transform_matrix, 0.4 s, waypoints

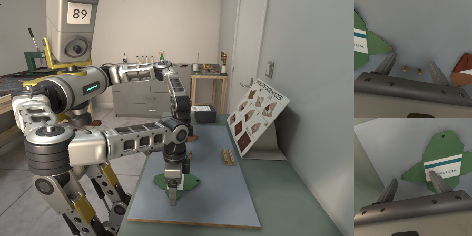R 486 -225 38, 0 0 -100, -10 99 0, 80. L 472 8 39, 0 0 -100, -10 99 0, 80. Base. Camera 581 -729 494, -16 91 -38, 98 17 0
right matrix: -0.995 -0.102 -0.003 0.486 -0.102 0.995 0.001 -0.225 0.003 0.001 -1.000 0.038; gripper: 0.080
left matrix: -0.995 -0.105 0.002 0.472 -0.105 0.995 0.000 0.008 -0.002 -0.001 -1.000 0.039; gripper: 0.080
base: 0.000 0.000 0.000

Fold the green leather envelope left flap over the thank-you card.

right matrix: -0.995 -0.103 0.003 0.486 -0.103 0.995 0.000 -0.225 -0.003 0.000 -1.000 0.022
left matrix: -0.995 -0.103 -0.005 0.473 -0.103 0.995 -0.002 0.004 0.005 -0.001 -1.000 0.025
